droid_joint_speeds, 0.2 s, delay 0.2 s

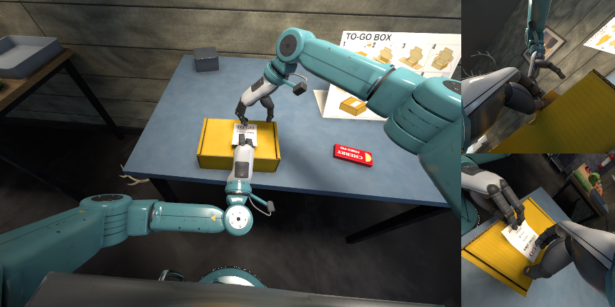R joints 91 13 -83 57 99 -73 -49, 578 -47 923, 0 -20 -98, 0 98 -20, 56, tips 15 11 124, 21 82 125, 4 82 125. L joints 44 12 -90 98 -65 -89 94, 497 -14 899, 90 1 -44, -44 -1 -90, 0, tips 15 -41 123, 21 -52 124, 4 -53 125. Torso joints 279. Base. Head 4 54. Camera 152 5 1324, 59 4 -81, 7 -100 0

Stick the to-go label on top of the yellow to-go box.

[0.00, -0.02, -0.16, -0.06, 0.11, 0.12, -0.07, 0.41, 0.000, 0.000, 0.000, 0.000, 0.000, 0.000, 0.000, 0.000, 0.000, 0.00, 0.00, 0.00, -0.01, 0.00, 0.00, 0.01, 1.00, 0.000, 0.000, 0.000, 0.000, 0.000, 0.000, 0.000, 0.000, 0.000, 0.001, 0.000, 0.000, 0.00, 0.00, 0.00]
